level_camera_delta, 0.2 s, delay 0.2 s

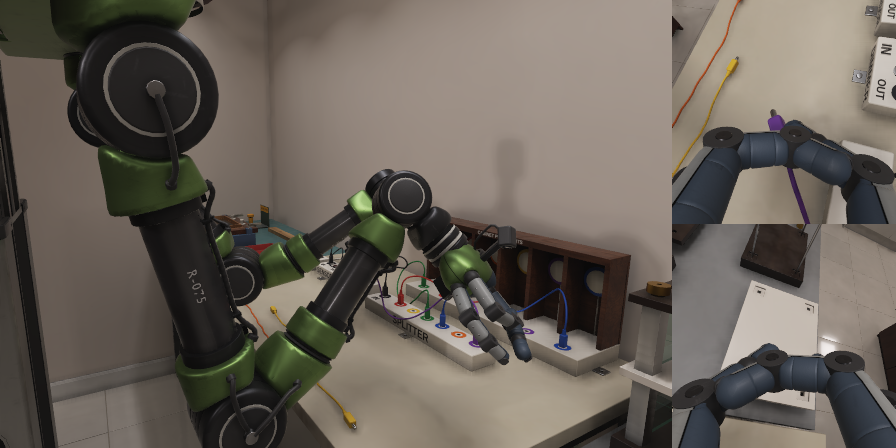R 211 243 487, 32 57 -76, -70 -40 -60, 0, tips 0 -11 146, 12 -22 97, -12 25 146. L 36 286 1032, -55 73 42, 74 18 65, 0, tips 0 8 144, 12 21 97, -12 -12 143. Base. Camera 419, 0 19 98, 100 0 0

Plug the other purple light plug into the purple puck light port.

R500500500500500500501t500500500i500500500m500500500 L582417460497494454500t500483491i500500500m500523487 B500500500
